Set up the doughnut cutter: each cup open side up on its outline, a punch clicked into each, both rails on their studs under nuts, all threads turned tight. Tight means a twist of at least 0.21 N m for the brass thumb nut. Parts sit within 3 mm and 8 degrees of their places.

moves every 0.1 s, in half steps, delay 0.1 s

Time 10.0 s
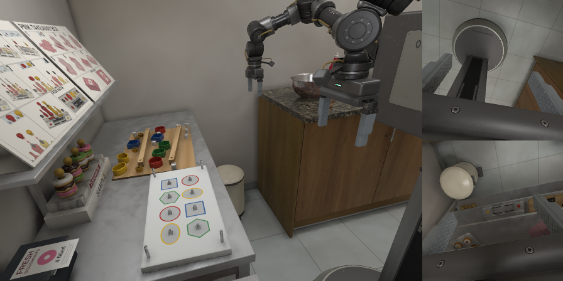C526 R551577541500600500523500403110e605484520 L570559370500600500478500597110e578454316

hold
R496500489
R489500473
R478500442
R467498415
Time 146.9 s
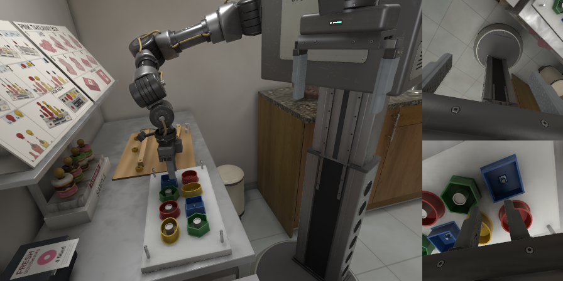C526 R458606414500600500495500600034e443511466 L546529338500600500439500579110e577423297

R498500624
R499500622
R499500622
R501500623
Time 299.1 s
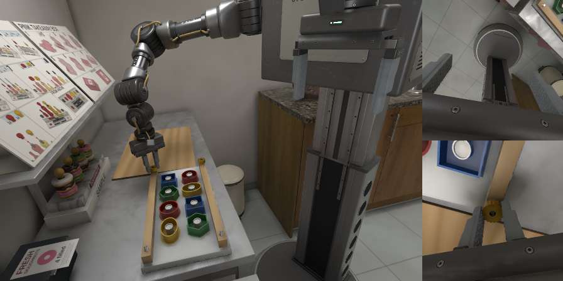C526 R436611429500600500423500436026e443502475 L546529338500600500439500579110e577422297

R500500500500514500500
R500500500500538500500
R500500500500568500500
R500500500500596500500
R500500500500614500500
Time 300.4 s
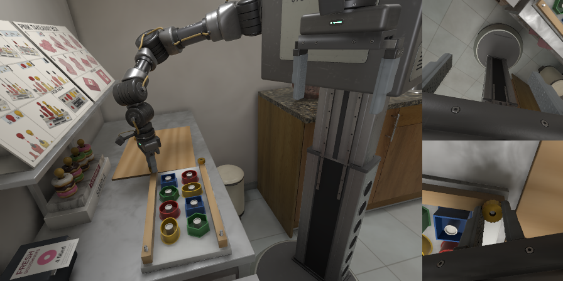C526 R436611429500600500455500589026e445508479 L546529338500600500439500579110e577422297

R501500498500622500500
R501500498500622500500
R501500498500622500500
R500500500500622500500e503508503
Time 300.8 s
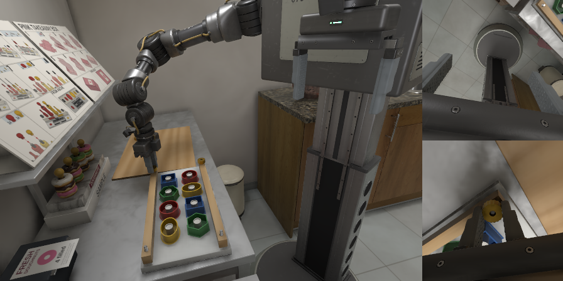C526 R436611429500600500532500595026e446511480 L546529338500600500439500579110e577422297

R500500500500622500500
R500500500500620500500
R501500498500620500500
R500500500500620500500
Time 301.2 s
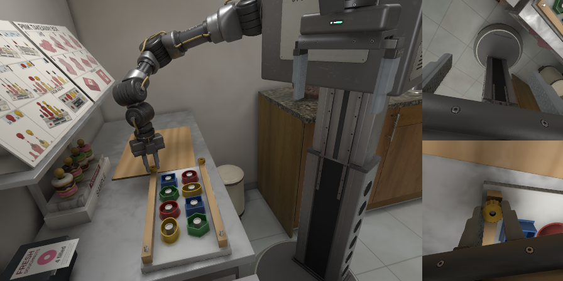C526 R436611429500600500590500543026e447513481 L546529338500600500439500579110e577422297

R500500500500622500500
R500500500500622500500e503510500
R500500500500622500500
R500500500500610500500
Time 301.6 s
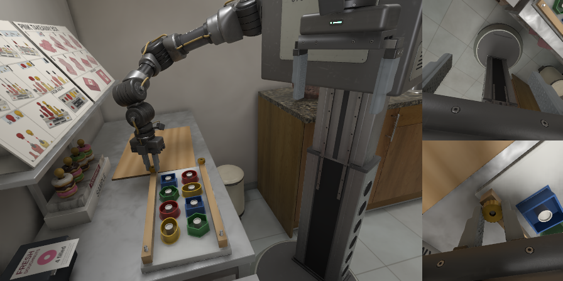C526 R436611429500600500594500466026e448515482 L546529338500600500439500579110e577422297

R500500500500592500500
R500500500500572500500
R500500500500556500500
R500500500500540500500
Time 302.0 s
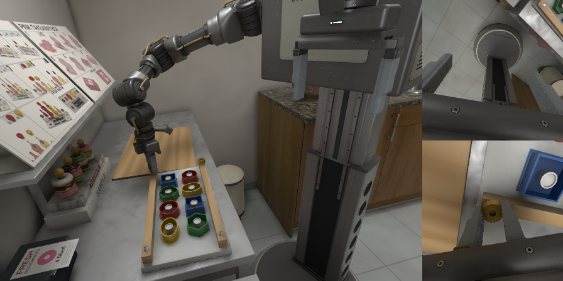C526 R436612429500600500555500417026e448517483 L546529338500600500439500579110e577422297

R500500500500522500500
hold
hold
hold
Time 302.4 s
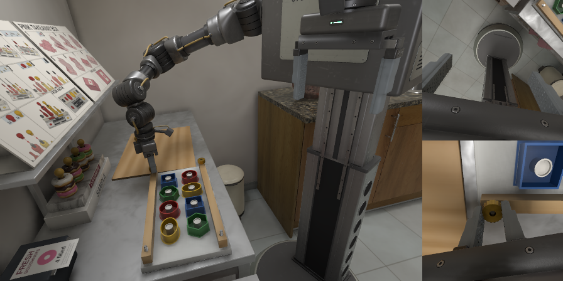C526 R436612429500600500540500408026e449518483 L546529338500600500439500579110e577422297

hold
hold
R500502500
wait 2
R500502500500506500500
R500502500500512500500
R500502500500524500500e498496499
R500502500500534500500
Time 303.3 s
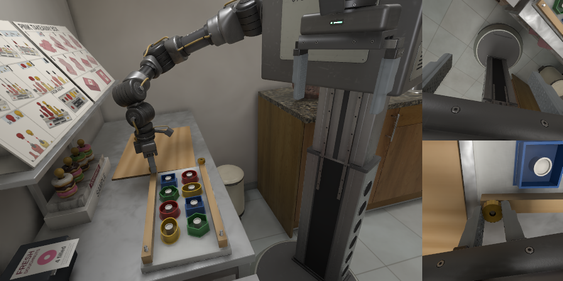C526 R436612429500600500537500407026e449518483 L546529338500600500439500579110e577422297

R500502500500528500500
R500502500500516500500
hold
hold
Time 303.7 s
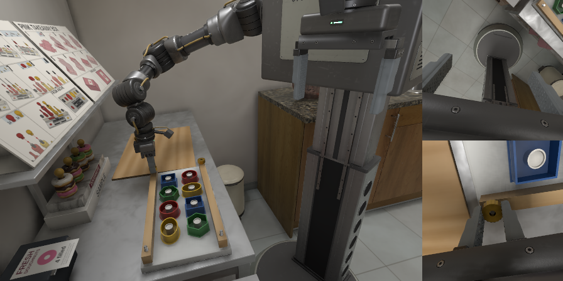C526 R436612429500600500523500403026e448518483 L546529338500600500439500579110e577422297

R500502500500504500510
hold
hold
hold
R501496498
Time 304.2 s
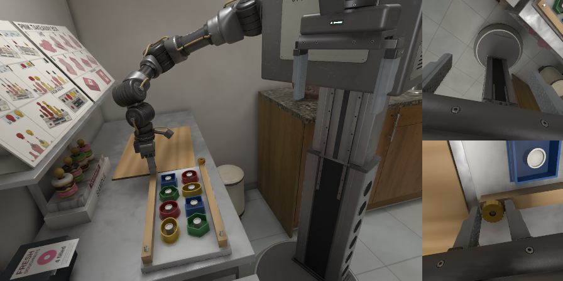C526 R436612429500600500522500403036e448518483 L546529338500600500439500579110e577422297

R501480498
R499464504500500500500
R492466522500490497500
R483478546501478493505
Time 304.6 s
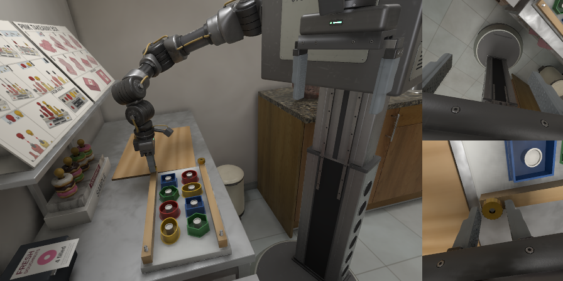C526 R436609429500600500522500402036e448516484 L546529338500600500439500579110e577422297

R476492569503466490500
R472498583503462490500
R472500589505460491500
R472500589505458491500
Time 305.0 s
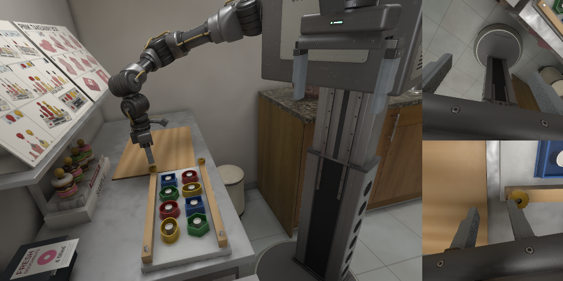C526 R432606441505600502540500408041e450512490 L546529338500600500439500579110e577422297

R474498590508458491500
R475500592508456491500
R477500590508458491500
R477500593509458492500
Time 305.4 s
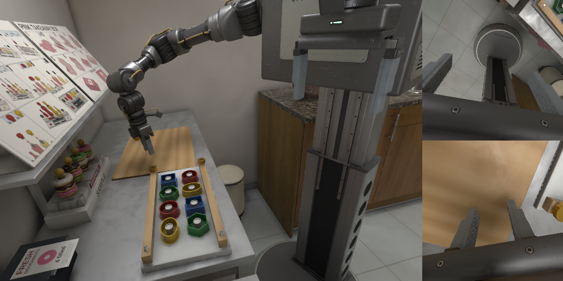C526 R427606458510599508563500423041e451510496 L546529338500600500439500579110e577422297

R478498591509458492500
R478498594511456493500
R477498593509456495500e504484514
R478500591509458495500
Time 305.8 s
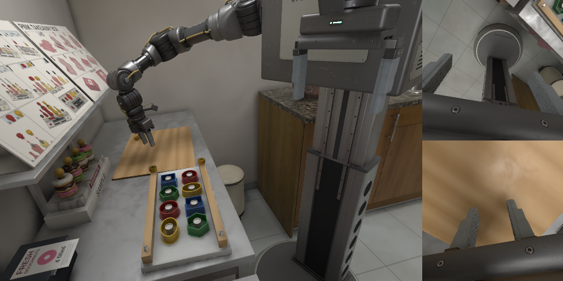C526 R422606476512598516582500443041e453508499 L546529338500600500439500579110e577422297

R475498592511458496500
R475500592511458496500
R472498592513458497500
R470498592513458497500
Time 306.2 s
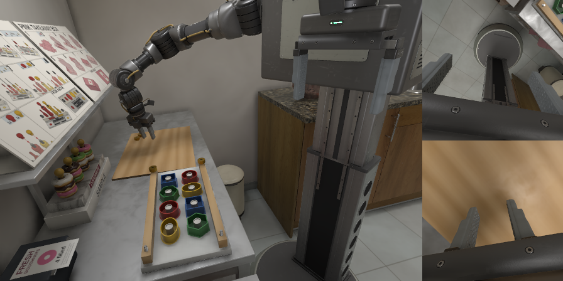C526 R418606493509596526595500468041e454506502 L546529338500600500439500579110e576422297

R465498591511458499500
R461498590511458499500
R454498589512456502500
R450498584512456502500
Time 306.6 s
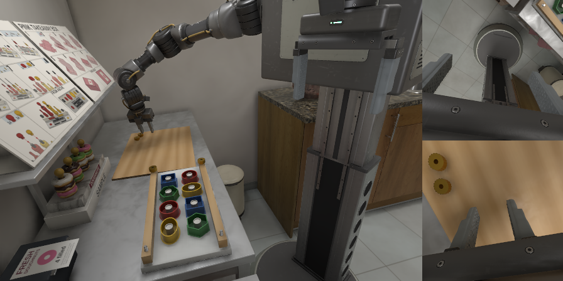C526 R411605511502594534600500496041e456505505 L546529338500600500439500579110e576422297

R441498583512458502500
R436500579512458502500
R435512571510462503500
R443524559509468505500
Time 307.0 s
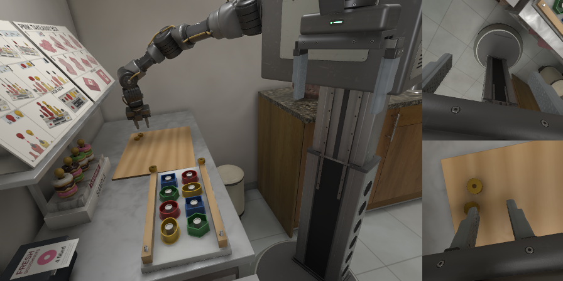C526 R400605527491591540597499523041e456506505 L546529338500600500439500579110e576422297

R462532536505478504500
R479534516503488503500
R492524504
R498510499
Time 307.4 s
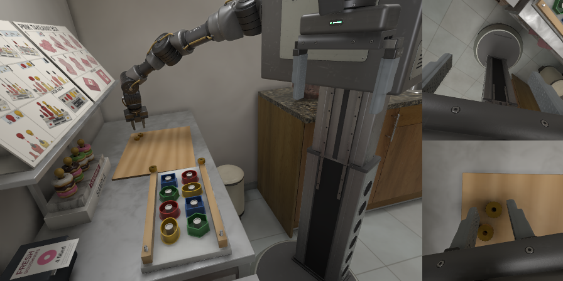C526 R392611536483589541592500539041e455513500 L546529338500600500439500579110e576422297

hold
hold
hold
R500512500
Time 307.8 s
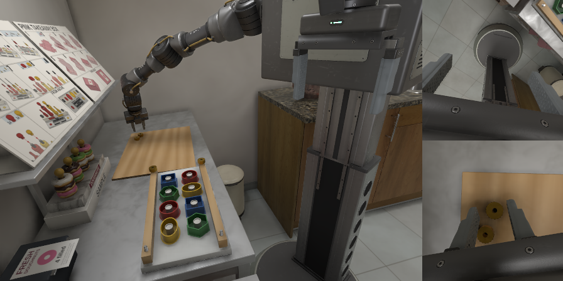C526 R392612536482589542592500539041e454515499 L546529338500600500439500579110e576422297

R500524500
R501536498
R501538498e498536472
R501534498
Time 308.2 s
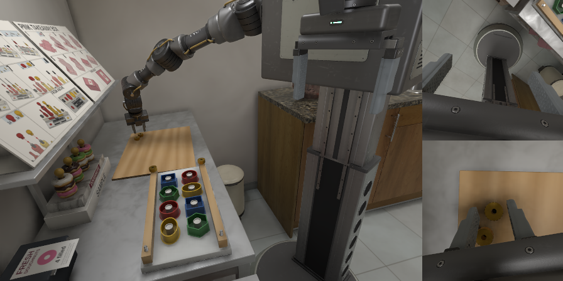C526 R392616536482589542592500539041e454519496 L546529338500600500439500579110e576422297

R501524498
R500512500
hold
hold
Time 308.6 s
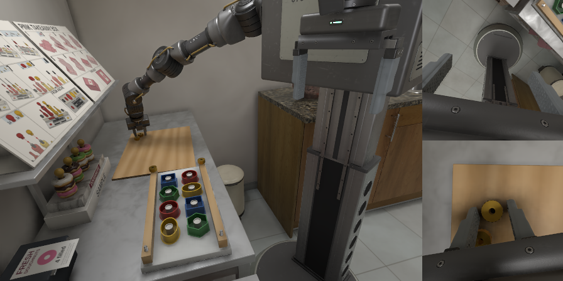C526 R392621535482589542592500539041e454524491 L546529338500600500439500579110e577422297

R500500500500500500482
hold
hold
hold
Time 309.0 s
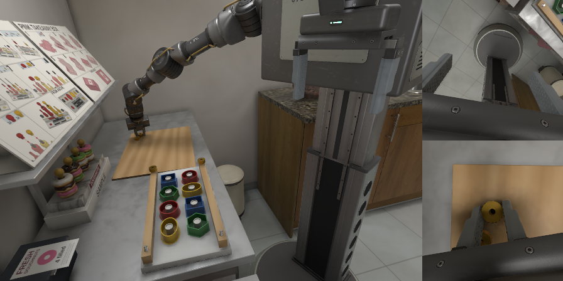C526 R392621535482589542592500539028e454525491 L546529338500600500439500579110e577422297

R501498498
R500488500500500500495
R500472500
R502452501
R503438500
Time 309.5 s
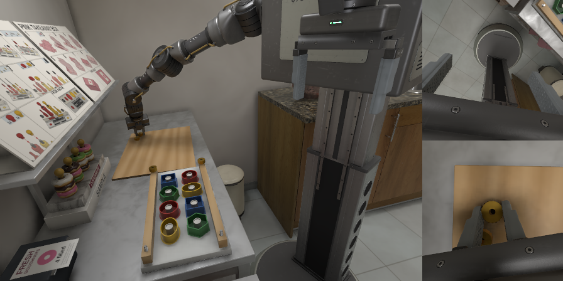C526 R392619535482589542592500539027e454522493 L546529338500600500439500579110e577422297

R506434490500496500500
R512438476500490500500
R527456449500480500500
R540474424500470500500
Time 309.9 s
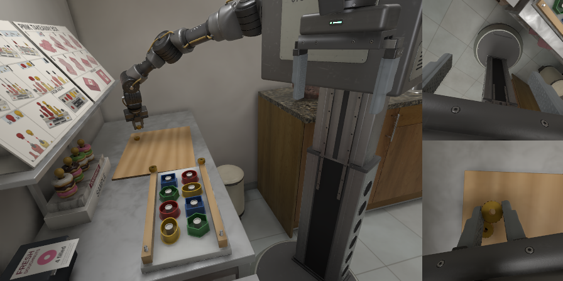C526 R393608534481589541591500542027e455509504 L546529338500600500439500579110e577422297

R551490402498462499500
R555496397498460499500
R558500394498458499500
R559502390500458500500
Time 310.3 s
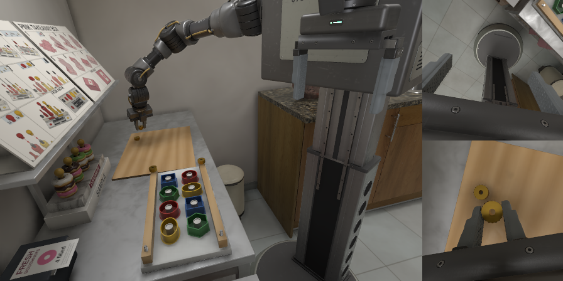C526 R401604518472589536580500561027e462501514 L546529338500600500439500579110e577422297

R557502391500458500500
R557502391498458499500
R558502394498458499500e495500491
R559500393498458499500
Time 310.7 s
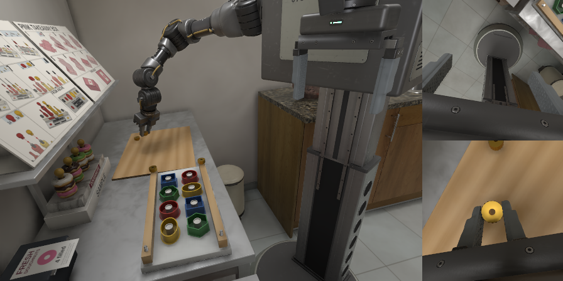C526 R412604497463589527559500580027e464500517 L546529338500600500439500579110e577422297

R559500390500458500500
R557500391501458498500
R557502391500458500500
R559502393500458500500
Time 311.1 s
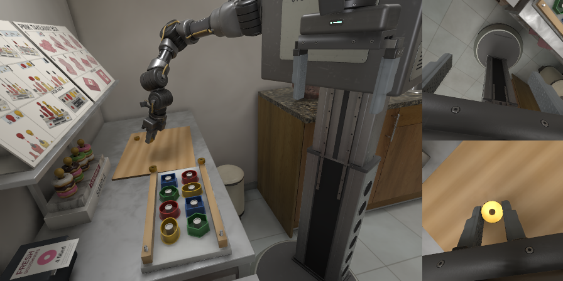C526 R424604476457589516535500594027e461501514 L546529338500600500439500579110e577422297

R560500391498458499500
R559498393500458500500e467518443
R560500391500458500500
R560500391500458500500
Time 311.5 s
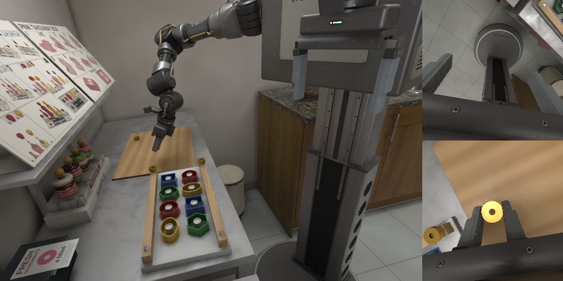C526 R435604456455589504508500600027e456505506 L546529338500600500439500579110e577422297

R560500391500460497500
R560500391498458499500
R563500391500458500500
R562500392500458500500e473524396
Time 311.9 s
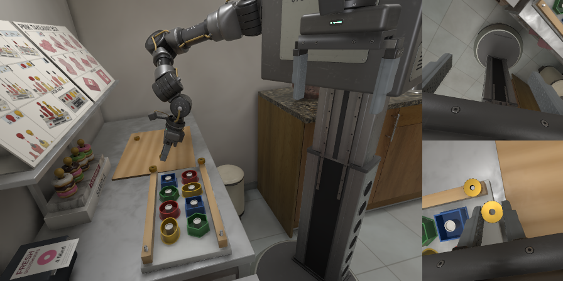C526 R446604435456589491480500598027e449510491 L546529338500600500439500579110e577422297

R562498392500460500500
R560498394500460500500
R564500392500458500500
R564500392500458500500
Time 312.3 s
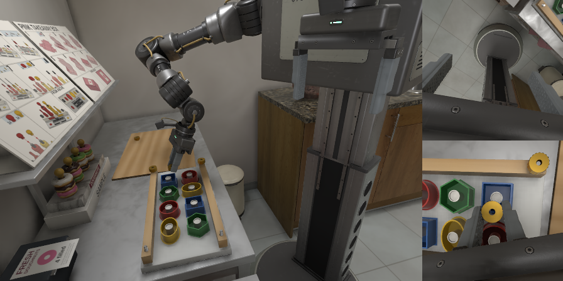C526 R458604414459589479454500589027e445515470 L546529338500600500439500579110e577422297

R564500392500458500500e499518395
R563500394500458500500e504512402
R563498394500458500500e508512410
R563498394498458499500e514512418
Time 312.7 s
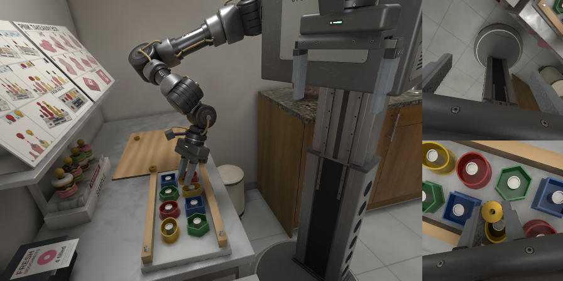C526 R470604394467589469431500573027e445519450 L546529338500600500439500579110e577422297

R566498393498458499500
R565498395498458499500
R565498395500458500500
R562500398500460500500
